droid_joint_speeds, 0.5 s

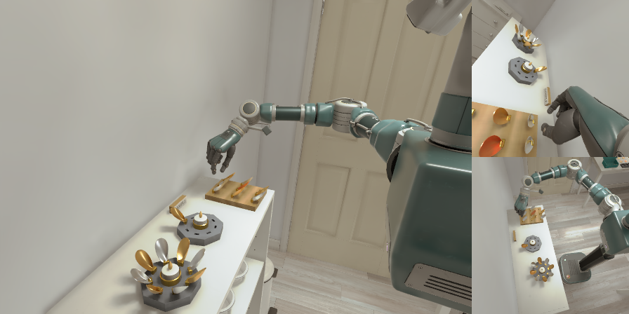R joints 92 65 -96 82 128 -58 -69, 586 -281 103, 16 8 -98, 33 94 13, 11, tips 15 28 124, 15 65 126, 7 44 74, -10 41 66, -21 39 59. Torso joints 851. Camera 192 500 490, 37 -86 -36, -91 -41 6

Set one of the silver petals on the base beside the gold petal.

[-0.17, -0.30, 0.15, -0.75, 0.21, -0.80, -1.00, 0.88, 0.000, 0.000, 0.000, 0.000, 0.000, 0.000, 0.000, 0.000, 0.000, 0.000, 0.000, 0.000, 0.000, 0.000, 0.000, -0.001]
